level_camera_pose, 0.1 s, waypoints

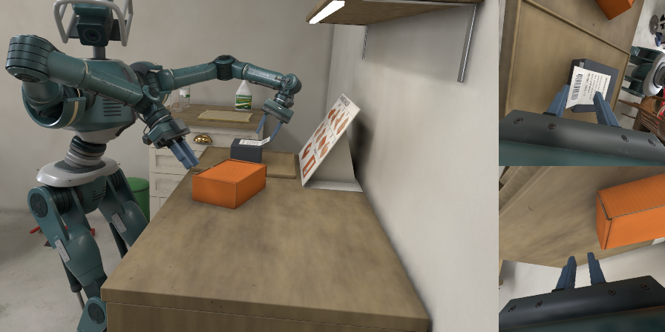R -136 320 1101, 64 72 -28, 41 0 91, 22. L 76 333 1571, -42 88 -22, -91 -42 7, 46. Base. Camera 449, 2 28 96, 100 -5 0
R466580525564572472541500591022 L519583643458588478409458507046 B500500500

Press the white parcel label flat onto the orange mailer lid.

R466580525565571472541500591022 L519583643458588478409458507004 B500501500
